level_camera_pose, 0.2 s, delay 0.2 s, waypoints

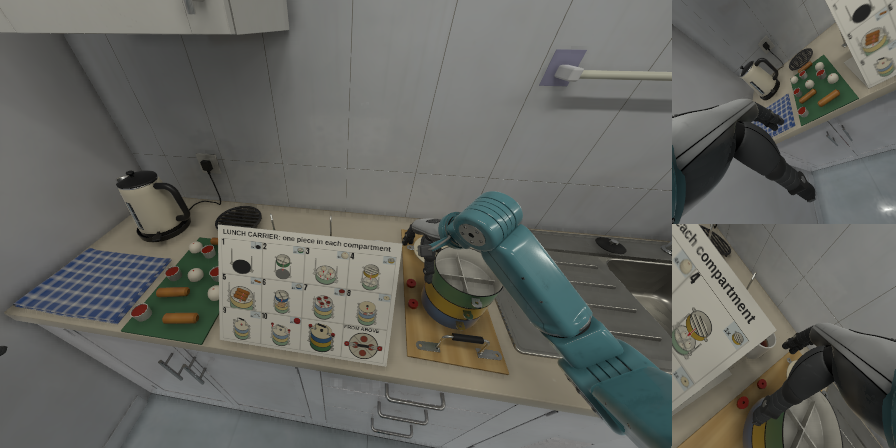R 190 420 372, -1 100 0, -15 0 99, 96, tips 15 -12 123, 24 103 125, 6 106 125. L -518 384 94, 0 100 0, 16 0 -99, 96, tips 15 12 123, 21 -106 124, 4 -106 125. Base. Head -9 40. Camera 625, 0 65 76, 100 0 0
R548605343499600500485500599096t500500500i500500500m500500500 L370596274500600500516500401096t500500500i500500500m500500500 B500500500 E500500

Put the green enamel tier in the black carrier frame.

R568607338490599501502499600094t500504501i500497501m500494500 L371596274
